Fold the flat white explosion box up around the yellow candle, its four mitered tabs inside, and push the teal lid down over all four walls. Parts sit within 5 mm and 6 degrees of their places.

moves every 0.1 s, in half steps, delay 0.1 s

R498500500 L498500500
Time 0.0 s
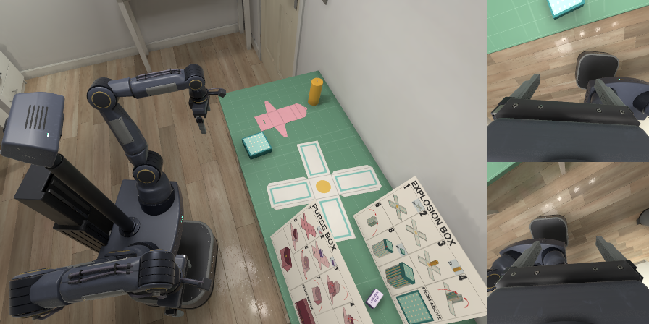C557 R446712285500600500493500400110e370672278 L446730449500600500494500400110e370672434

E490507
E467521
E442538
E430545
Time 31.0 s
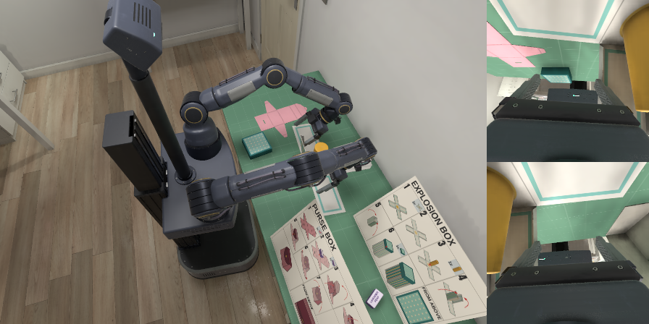C557 R555764396429570488516500401110e534692366 L545764453429570489516501401109e516690468

R515494483501500492500 L508494524499498492500
R534494480503500484500 L524494533503500484500
R559492487505500472500 L551494534505500472500
R581492492507500461500 L576492530507500461500
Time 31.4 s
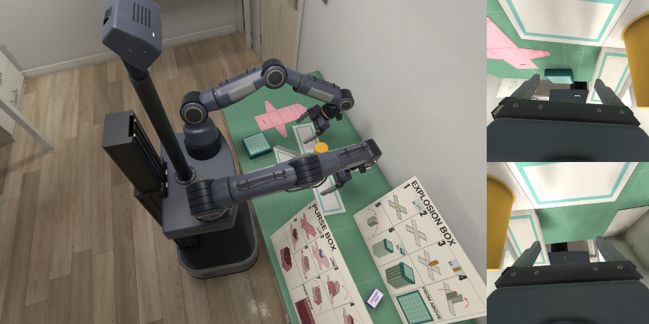C557 R560763393435575490516501401110e534690364 L549763458435575489516500401110e515689470

R593492501508500455500 L590490529508500455500
R596496508507500452500 L593496525509500453500
R595512511505500448500 L594512521511500449500
R589530514505500448500e502500498 L589530516513502450500
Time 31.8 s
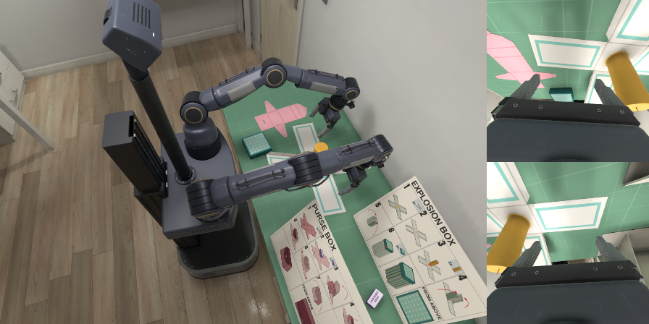C557 R578762393458591494516501401110e533688365 L566762463458590493517500401110e515688469

R576552516503498452500 L577550510513502454500
R564564516502498458500 L566564504512502459500
R546566517502498468500 L548566503510500469500
R526556511502500480500 L529556499508500481500
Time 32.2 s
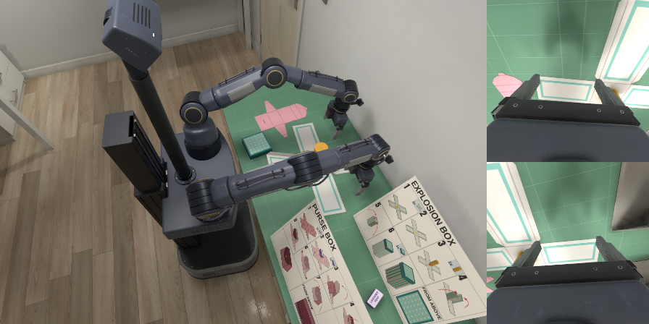C557 R595772396491600495517497401110e533689365 L583772466490599502516504401110e515688468

R511542506500500488500 L513542498504500489500
R502526502 L503526496
R498510502 L496510497
hold
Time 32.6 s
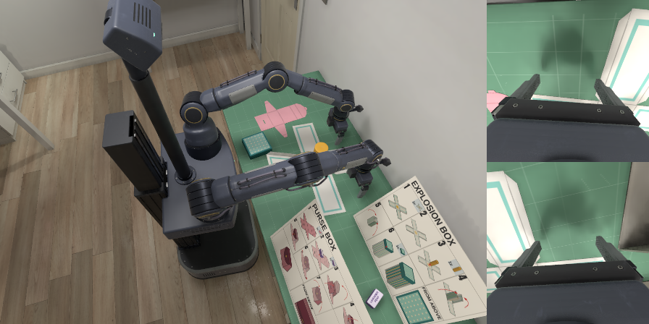C557 R599782398501600496517496402110e534692367 L588781466499600505517505402110e516691467

L498498500
hold
hold
hold
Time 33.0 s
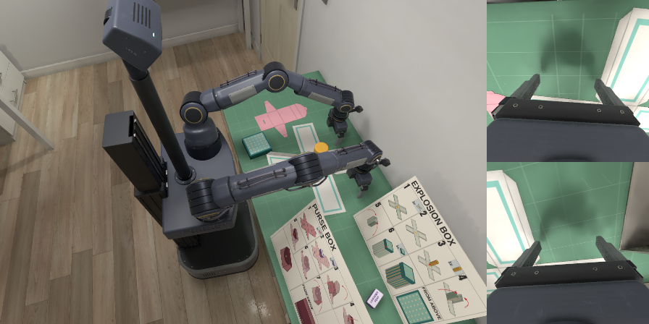C557 R599782398501600496517496401110e534692367 L588782466499600505517505402110e516691467

hold
L496498499
hold
L496498499
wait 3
R502510500498500500500 L504508499
R506520503 L508520499
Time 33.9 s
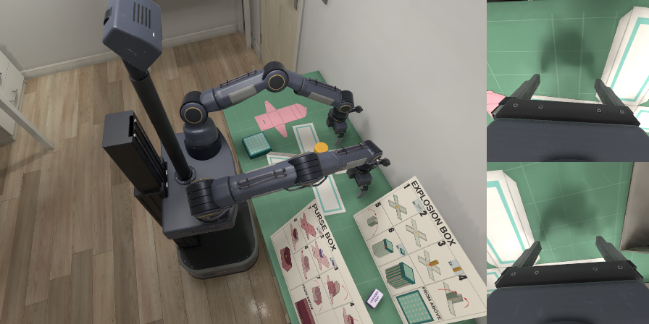C557 R599782398501600496517496401110e534692367 L587782466499600505517505402110e516691467

R503524505 L506524499
R499516504 L501516496
R495508505 L498508491
R497502508 L499502492
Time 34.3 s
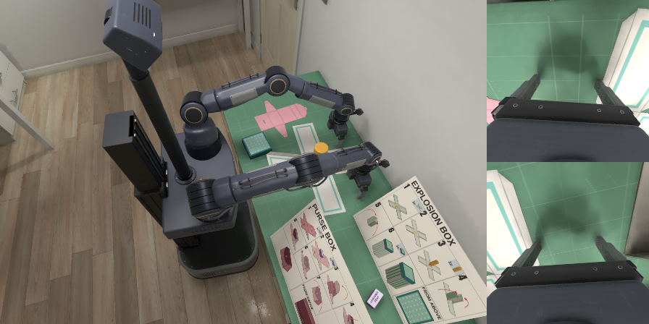C557 R600786399501600495517495402110e535696368 L589786465499600505517505402110e518695466

R497502508 L500500490
R497502508 L500500490
L499496494
L499492496
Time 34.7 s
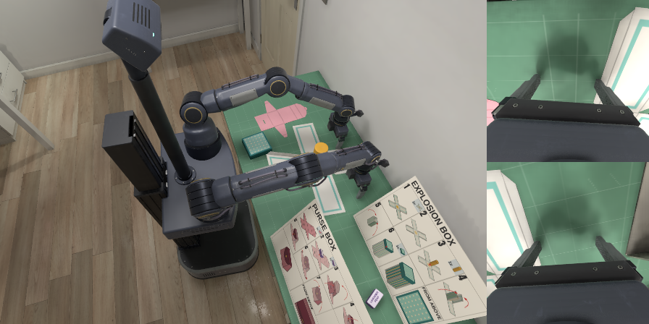C557 R600786400501600495517495402110e535697369 L589786463499600505517505402109e518696465

L499490496
L499488494
L499486492
L500488488
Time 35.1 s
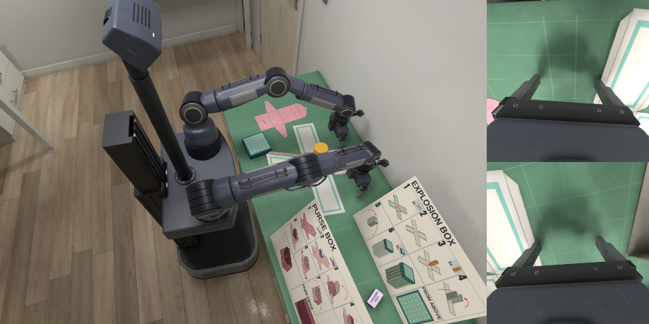C557 R600786400501600495517495402110e535697369 L589785463499600506517506402109e518695465

L499492486
L499496482
L500502480
L501506484
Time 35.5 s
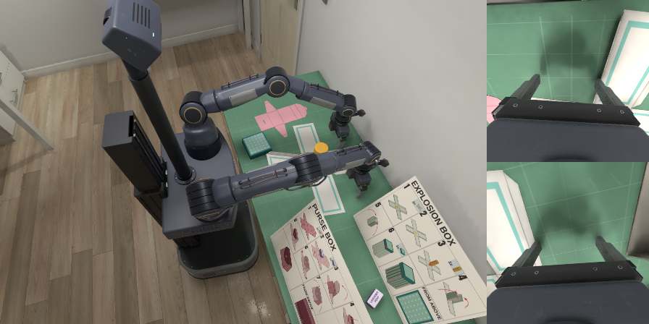C557 R600786400501600495517495402110e535697369 L590783461499600505517505402109e518694464

L497504506
L493504525
L493506525
L496510509
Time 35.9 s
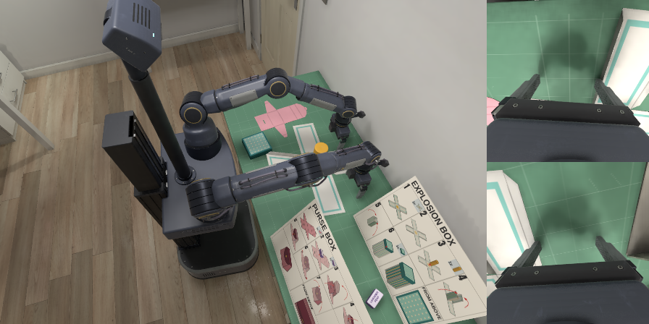C557 R600786400501600495517495402110e535697369 L590784461499600505517505402110e518695464

L499508494
L501504486
R495500505
R495500507 L499500496
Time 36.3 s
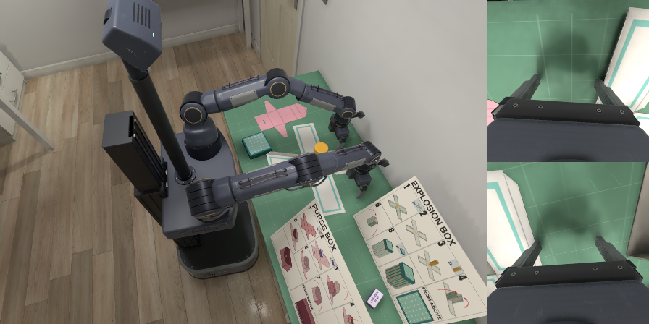C557 R600786400501600495517495402110e535697369 L590786460499600505517505402110e518696463

R495498507 L498498500
R495494505
R495490505
R495488507
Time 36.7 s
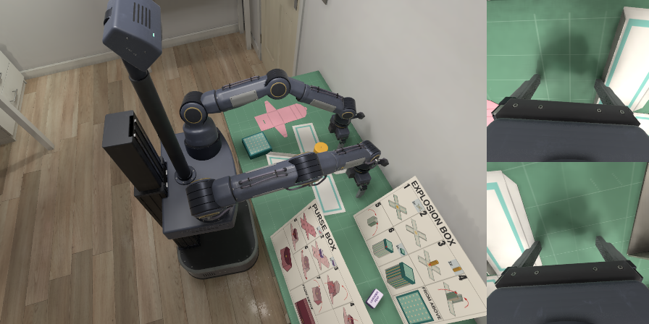C557 R600786400501600495516494402110e535696370 L590786461499600505517505402109e518696463

R494486509
R494486511
R495492515
R494496519
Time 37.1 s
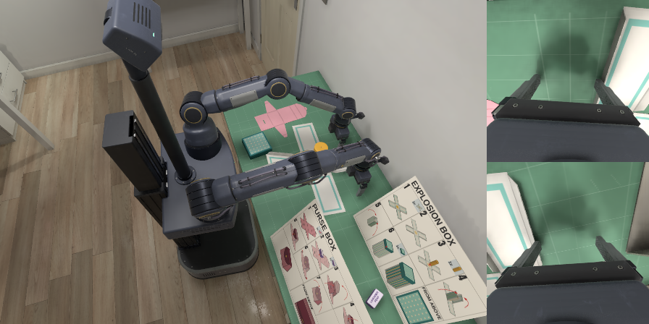C557 R600784401501600494516494402110e535695370 L590786461499600505517505402109e518696463

R492502521
R492506519
R499504496
R503504474
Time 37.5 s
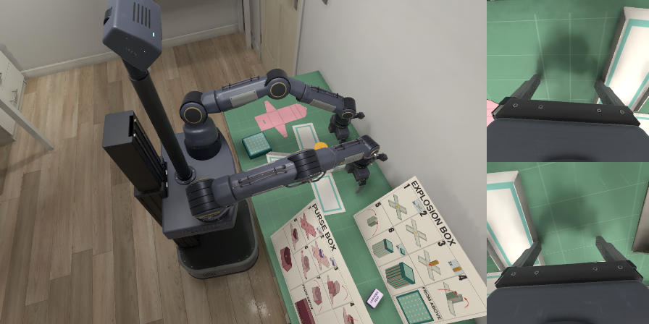C557 R599784405501600495517495402110e534696372 L590786461499600505517505402109e518696463

R503508472
R500510490
R494508509 L498498498
R492502519
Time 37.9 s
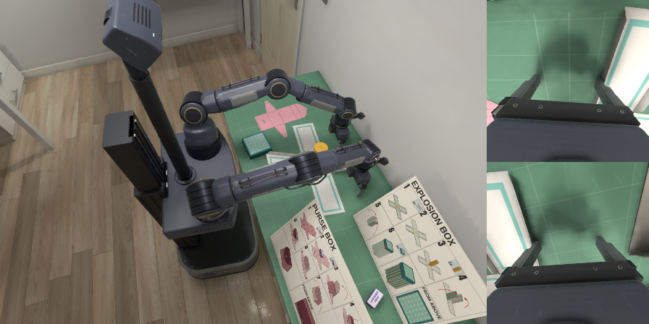C557 R600786401501600495517495402110e535696370 L590786460499600505517505402110e518696463

hold
R497500506 L496498497
hold
hold
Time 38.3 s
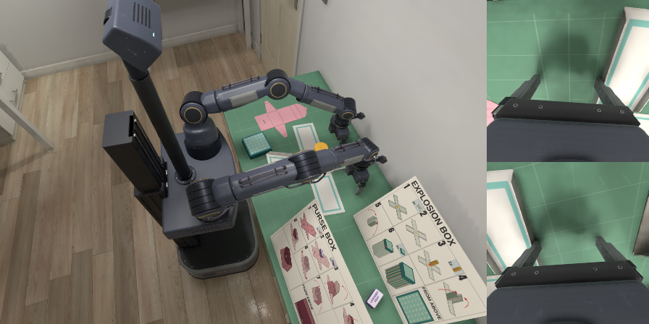C557 R599786403501600495517495402110e535697372 L590786460499600505517505402109e518696463

hold
hold
Le502504488
Le503500474
Le502500466
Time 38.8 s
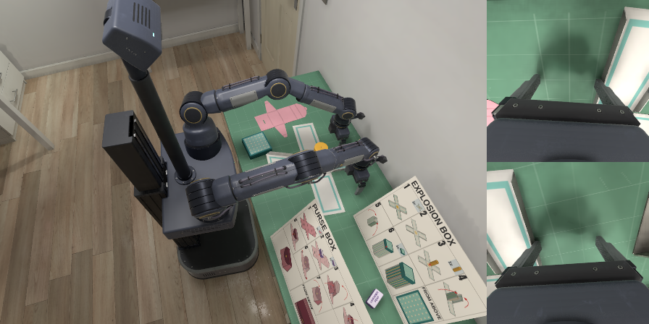C557 R599786404501600495517495402110e535697372 L590786460499600505517505402109e518696461

Le502502466
Le502506466
Le502508466
Le502510466
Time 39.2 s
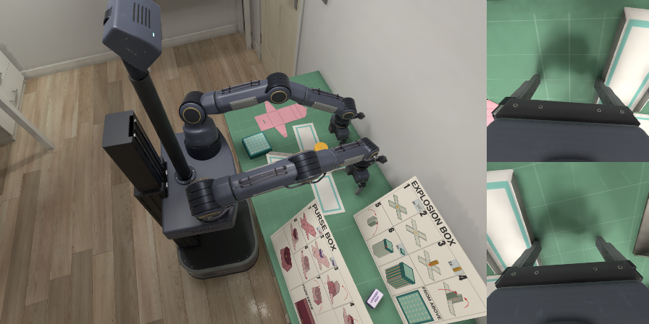C557 R599786404501600495517495402110e535697372 L590786460499600505517505402109e518695455

Le502510468
R498496502 L498494498
R498488502 L498488498
R496478501501500496500 L496480497499500494500
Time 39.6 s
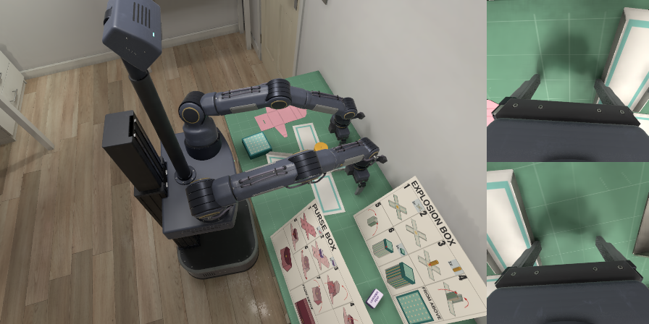C557 R599786404501600495517495402110e535697372 L590786460499600505517506402109e518696450

R494472501504500489500 L495472495501500486500
R490466500506500479500 L491464494500502478500
R486464499508500469500 L487462494502502470500
R482462501508500465500 L481462494503500464500
